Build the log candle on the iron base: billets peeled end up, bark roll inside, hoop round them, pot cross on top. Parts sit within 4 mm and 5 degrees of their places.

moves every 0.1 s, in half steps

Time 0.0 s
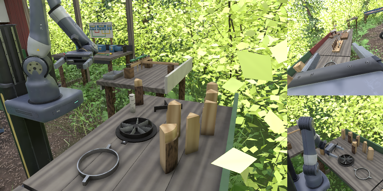C522 R419543437490513401401497510110e387461484

R499500498
B502503500
B508511499
R502500500 B516521498
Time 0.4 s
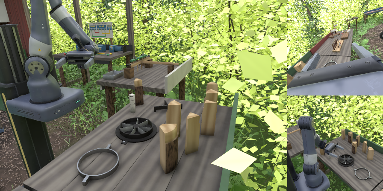C522 R420543437490513401401497510110e389461485

B523531497
B529540496
B534546495
B537549494
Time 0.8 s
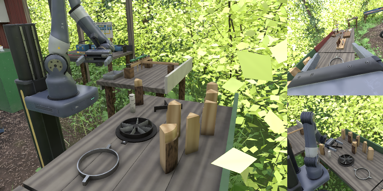C522 R438543446489513401401497511110e407461494

R502500500 B537549494
B537549495
B534546496
B530540496
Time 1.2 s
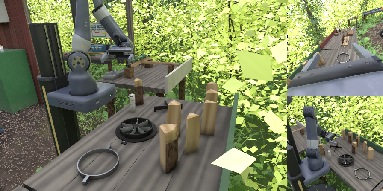C522 R464543459487513402401496513110e430461506

B524533496
B517523497
B510513499
hold
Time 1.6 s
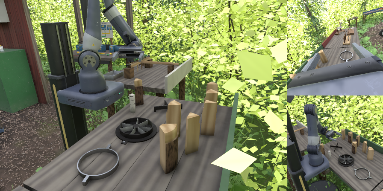C522 R474543463486513402401496513110e442461512

hold
hold
hold
hold
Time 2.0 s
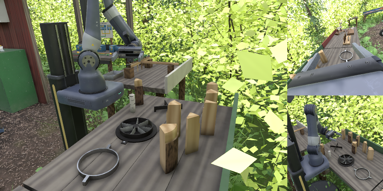C522 R473543463487513402401496513110e442461512

hold
R498506501509504496460
R497516505520508492460
R494532515547520484460
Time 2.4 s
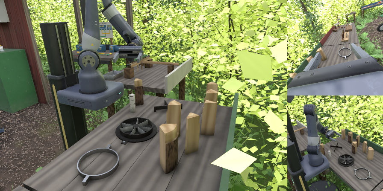C522 R473545464482525405402499518095e440460511

R494550525571530476460
R496560536584534473460
R498562543589532472465
R500560545585528471500
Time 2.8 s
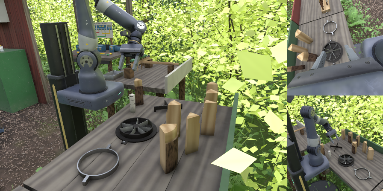C522 R472557471473574438408500539064e425458507

R501558548576524473500
R504554546564524472500
R504550544558524471500
R503548542552524471500
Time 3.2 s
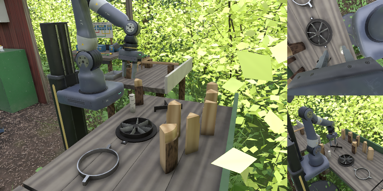C522 R473569482486598487416495554047e419458507

R505548540546526472500
R505548538540530470500
R506546536535532471500
R506544536530534470500
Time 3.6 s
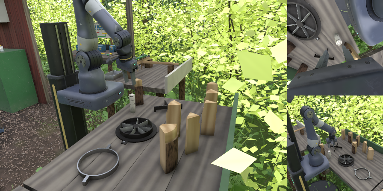C522 R475581491512597521430493571047e422458506

R507544532523534471500
R506544528514530475500
R505544524507524481500
R502540517501514488500
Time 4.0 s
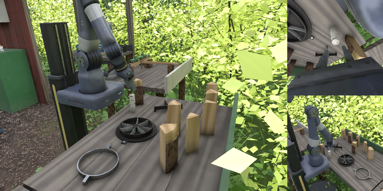C522 R476591497533591525446497584047e429459501

R498536508497506493500
R498524501497502497500
R500512500
R500504502
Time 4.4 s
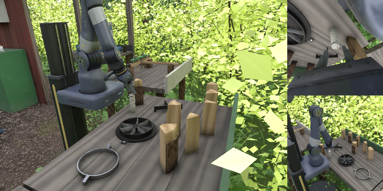C522 R476595498535591523447500585047e437460496

hold
R500500500
hold
hold
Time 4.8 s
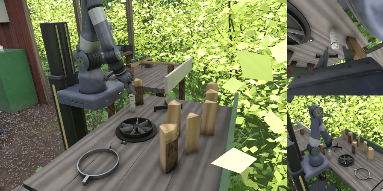C522 R476595498536591523447500585047e438461496

R501506504
R500516508502500499500
R501530506
R500540502
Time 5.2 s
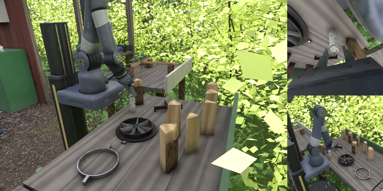C522 R476600499536590524447499585047e444463492

R500534502
R500520500500500500480
R500510500
hold
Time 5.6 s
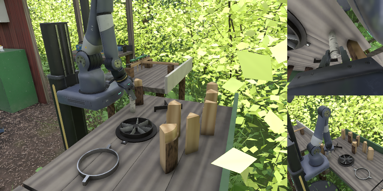C522 R477604499536590523447499585030e454467486

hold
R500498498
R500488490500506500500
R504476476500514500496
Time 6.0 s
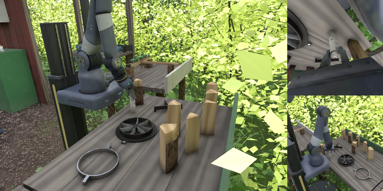C522 R477603498537590522450499586029e452466487

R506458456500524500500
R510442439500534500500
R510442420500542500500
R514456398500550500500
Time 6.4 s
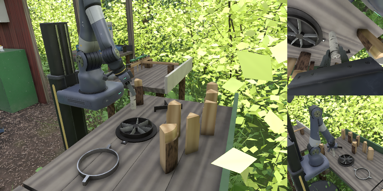C522 R479592483541590512474499597029e434460495

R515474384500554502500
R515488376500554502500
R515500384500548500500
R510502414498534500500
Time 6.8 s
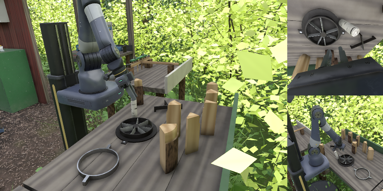C522 R482589458542590497511498599025e434461490

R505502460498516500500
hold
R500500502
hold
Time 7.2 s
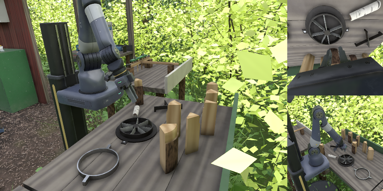C522 R483589456542590495515499599025e435461488

R500500500
R500500500500500500521
R499502504500494500500
R500506510501486502500
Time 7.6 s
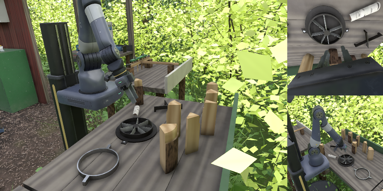C522 R483590456542591496512499599045e435461488

R499516520503468505500
R499526533503444505500
R498534543503428505500
R497536549505422503500
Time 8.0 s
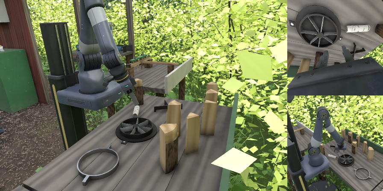C522 R483595462538592512476497597046e440464482

R496536551506420499500
R495536548507420496500
R493536548510418494500
R493536548512418491500
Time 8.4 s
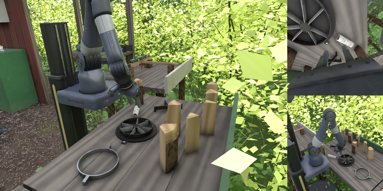C522 R481603473524589537424494565046e450471472

R493536546515422489500
R491536545515424487500
R493534537513438487500
R494532525511456490500
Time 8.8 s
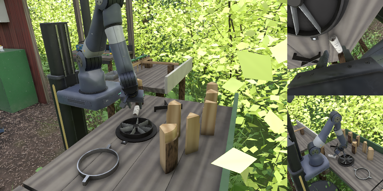C522 R480610483507583556401498515046e462480464

R497524512507478496500
R499514504503492497500
hold
hold
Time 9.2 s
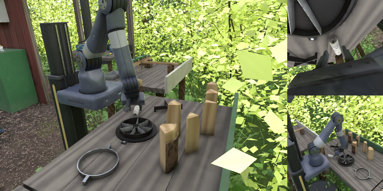C522 R480614484503581559400501505046e466484462

R500500500
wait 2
R498504500500502502500
R496514501500504502500
R496526501
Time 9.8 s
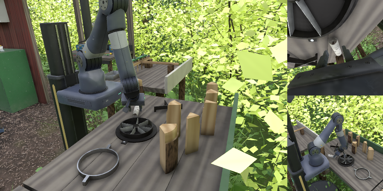C522 R480616484503581559400500506046e467486461

R498538500
R498536500
R498526500498500500480
R498512500
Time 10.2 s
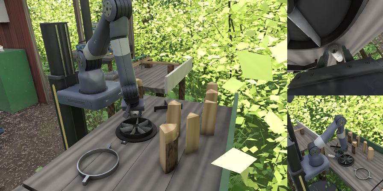C522 R479622484503581559400500507046e470492457

R500504502
R500500500
hold
R498490501500500502500
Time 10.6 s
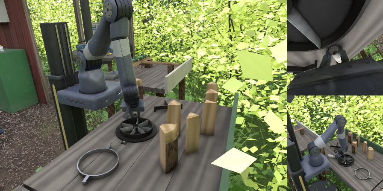C522 R480623484504581558400500507029e471492456

R498474501501500502496
R495440495494494509500
R494402482482488516500
R495382470458482523500
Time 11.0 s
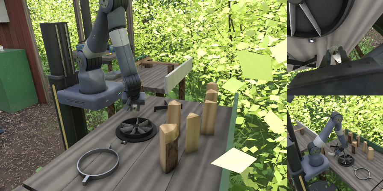C522 R479611482495585553400493502029e464480467

R494380455436478526500
R496408446425480521500
R499446442424486517500
R501476443429490514500
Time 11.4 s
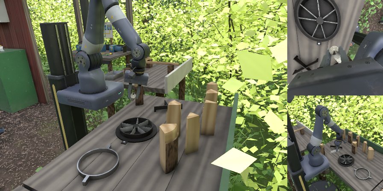C522 R477592471476597502403476497029e451465491

R503490443430490510500
R503496445431490504500
R504494448433488499500
R506492448436488491500
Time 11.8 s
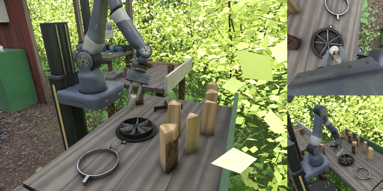C522 R478590459474584452404472504029e456466497

R508492448440486484500
R509492453448484476500
R510494459460484470500
R507496469473490473500
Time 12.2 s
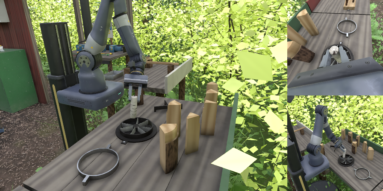C522 R481588449494561421400491501029e465470498

R503498480488494483500
R500508492496496491500
R499520498
R500524500
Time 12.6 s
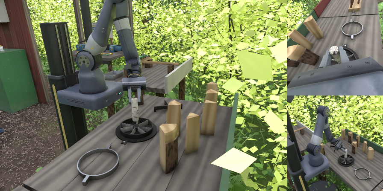C522 R481589446502557418400499498029e469473497

R500522500
R498516500
R498508500
R498504500
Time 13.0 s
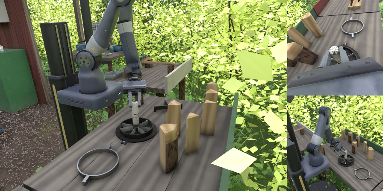C522 R482593446502557418400499498029e473476496

hold
hold
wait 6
R498504500498500500500
R496508499
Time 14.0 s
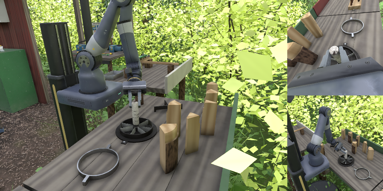C522 R481594446502556417400500498029e474477496

R498510500
R498510500
hold
hold
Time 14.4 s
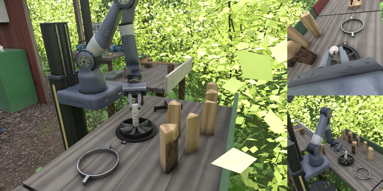C522 R481596446502556417400500498029e477479495

hold
R498502500
R498506500
R498500500
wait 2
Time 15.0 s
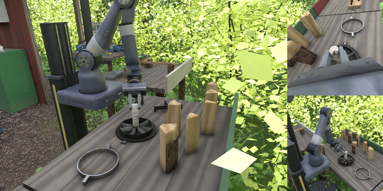C522 R481596446502556417400500498029e477479495

hold
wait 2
R500500500500500500515
hold
hold
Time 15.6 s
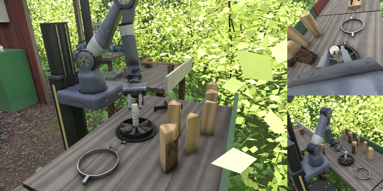C522 R481596446502556417400500498042e477479495

hold
R498496500500500500522
R498482500
R499460498
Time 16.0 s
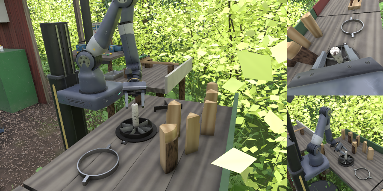C522 R481593446502556417400499498066e475477496

R506424493503504495500
R513398487509512486500
R528406476518526467500
R546436463523538454500
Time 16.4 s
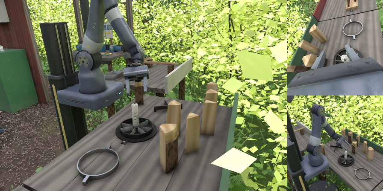C522 R486575442500564423402516512066e451464498

R558470456529548447500
R560494454531554448500
R560506454530558450500
R558506454529558453500
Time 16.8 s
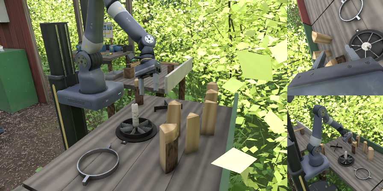C522 R499574433499580440428542556066e448464494

R556504454528560457500
R556504456530564460500
R557504458531566464500
R558504456530568468500
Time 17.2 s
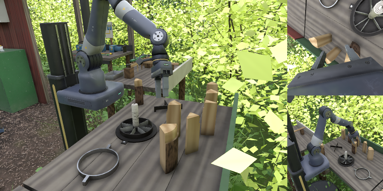C522 R512574423499591460477539589066e456468484

R557506458529570472500
R557508458530572476500
R557512458529572480500
R558518456529572482500
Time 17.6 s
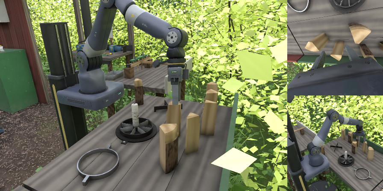C522 R523576415498598479527520594066e466478472

R555522457527572488500
R552522461527568492500
R540520470519552496500
R525516481513534499500
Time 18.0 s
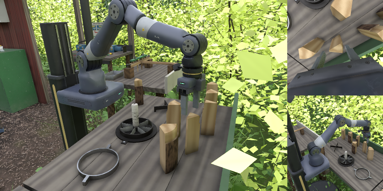C522 R535582407498600500571501570066e475494459

R512510493505516497500
R503506497500504498500
hold
hold
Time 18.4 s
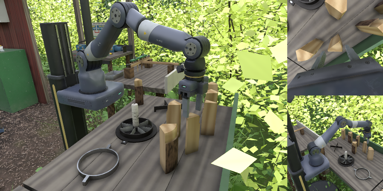C522 R537583406499600501574500567066e477497457

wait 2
R498500501
R498506501500498500500
R495514503500496498500
R495526503500496498500
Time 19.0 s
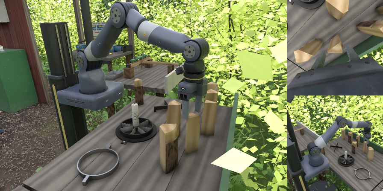C522 R536585406500600502573499568066e477498457

R496532501
R498530501
R498518501498500500474
R500506500
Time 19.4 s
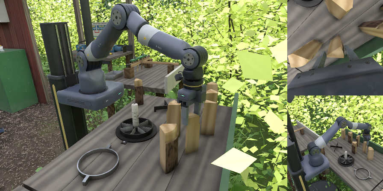C522 R536591406500600501573500569058e478499456

hold
hold
R498498501
R498490501
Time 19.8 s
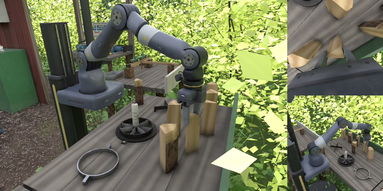C522 R536591406500600501573500569051e478499457

R498476501
R498444500500498500500
R495416503500494500500
R480398514500480500500
